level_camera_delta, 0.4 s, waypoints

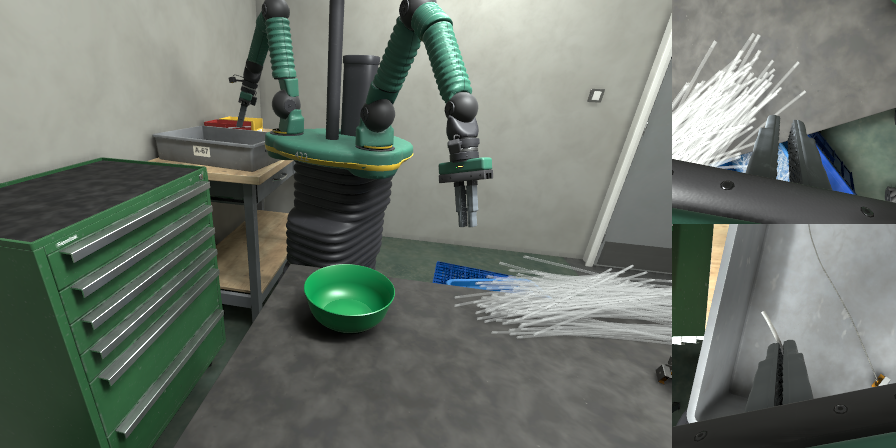R -430 225 1633, -30 95 -5, -12 1 99, 3. L 323 308 757, 13 94 -31, -67 31 67, 12. Base. Camera 1310, 1 39 92, 100 -4 0

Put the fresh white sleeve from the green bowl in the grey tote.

R503606508502504499497 L497500499500500500500 B500500500
